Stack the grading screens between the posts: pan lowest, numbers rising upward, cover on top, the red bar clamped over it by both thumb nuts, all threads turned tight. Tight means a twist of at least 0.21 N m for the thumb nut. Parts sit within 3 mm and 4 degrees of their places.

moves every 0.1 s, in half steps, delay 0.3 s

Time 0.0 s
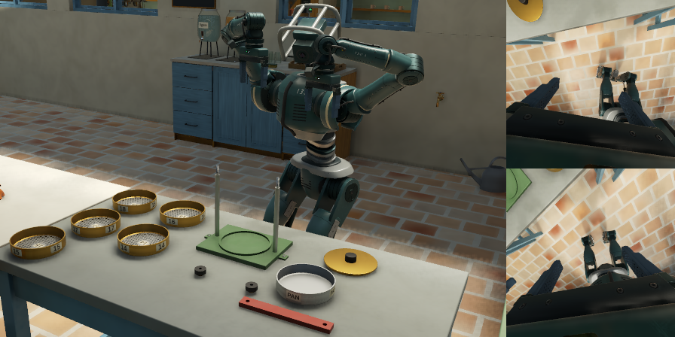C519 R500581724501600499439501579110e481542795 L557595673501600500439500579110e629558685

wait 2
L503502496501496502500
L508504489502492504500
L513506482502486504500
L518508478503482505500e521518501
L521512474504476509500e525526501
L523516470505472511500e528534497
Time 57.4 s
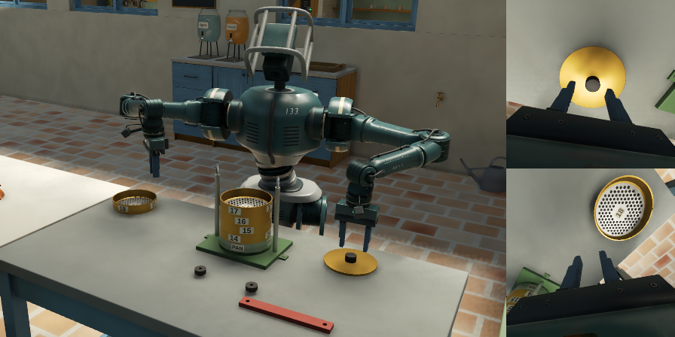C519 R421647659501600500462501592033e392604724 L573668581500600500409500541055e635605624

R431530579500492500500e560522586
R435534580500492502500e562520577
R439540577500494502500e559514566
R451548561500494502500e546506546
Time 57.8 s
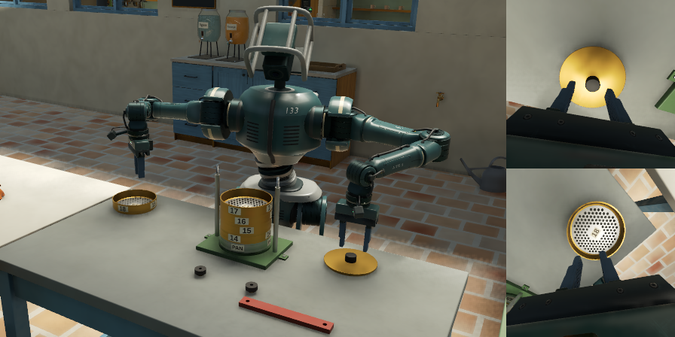C519 R406653675501600499457501590033e402610746 L573668581500600500409500541055e635605624

R467550543502494500500e530504528
R483540523
R494526508500498502500
R498512500
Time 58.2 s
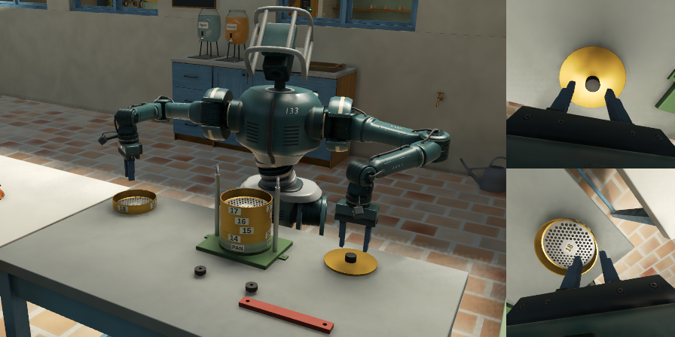C519 R395662689500600500453500588033e414614760 L573668582500600500409500541055e635605624

hold
hold
hold
R500516498
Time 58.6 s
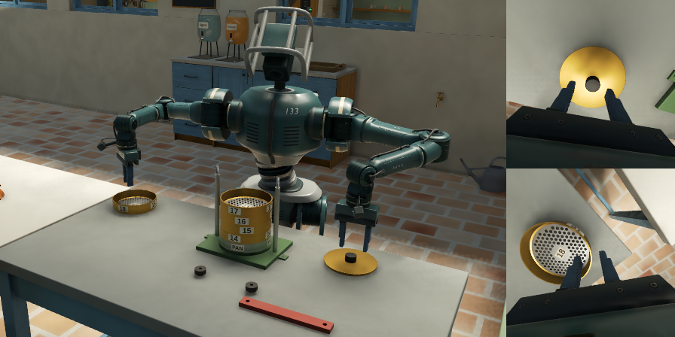C519 R393667691500600500452500587033e416614762 L573668581500600500409500541055e635605624

R500532498
R500542498
R500542500e500506498
R500534500e500506498
R500522500e502508500
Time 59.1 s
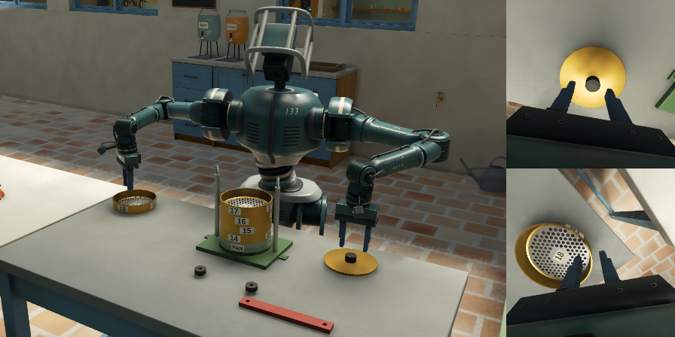C519 R393671691500600500452500587033e416614762 L573668581500600500409500541055e635605624

R500510500e500502498
R500504500
hold
R500500498500500500468
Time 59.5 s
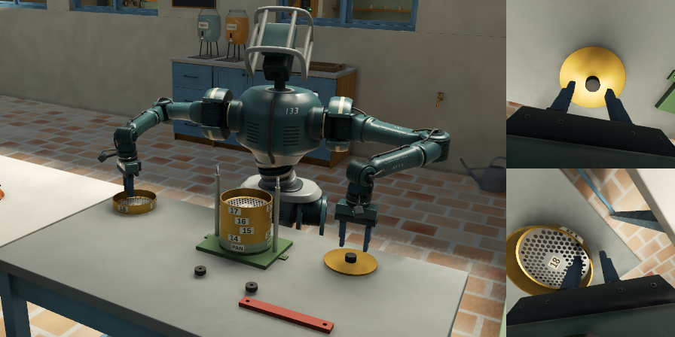C519 R393678691500600500452500587033e416615762 L573668581500600500409500541055e635605624

hold
R500500500
hold
hold
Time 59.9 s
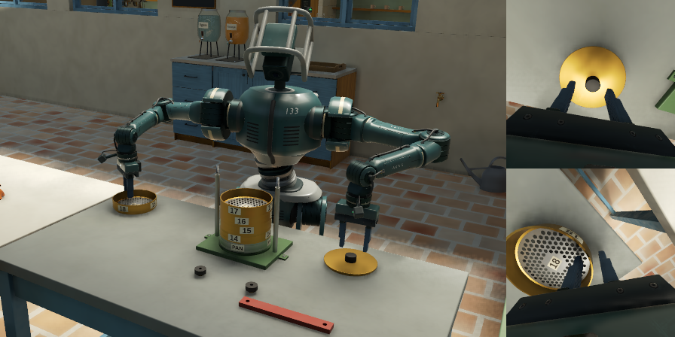C519 R393678691500600500452500587026e416614762 L573668581500600500409500541055e635605624

hold
hold
hold
R500482500
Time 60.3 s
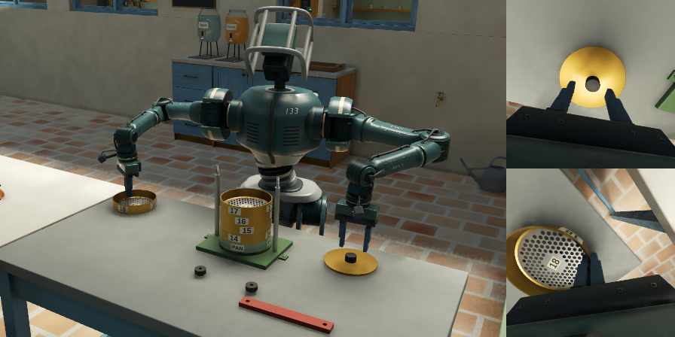C519 R393678691500600500452500587003e416614762 L573668581500600500409500541055e635605624

R501464498
R515440484500502498500
R527424469498504499500e481498480
R541420451498506500500e467502465
R551424438498506500500e453496450
